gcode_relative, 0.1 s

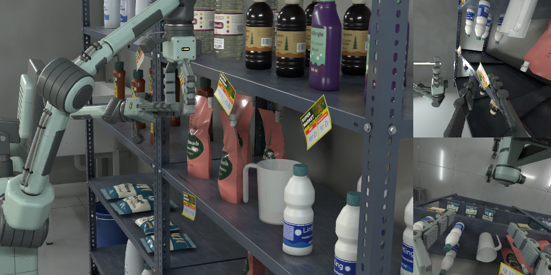R 430 -216 708, 0 0 -100, 0 100 0, 116. L 517 38 657, 51 -85 14, 81 42 -41, 30. Camera -59 -1636 987, 35 91 -22, 93 -36 1

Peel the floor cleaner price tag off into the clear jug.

T2 G91 G1 X10.5 Y-4.5 Z3.0 A-3.6 B-4.2 C-2.8 S30.8
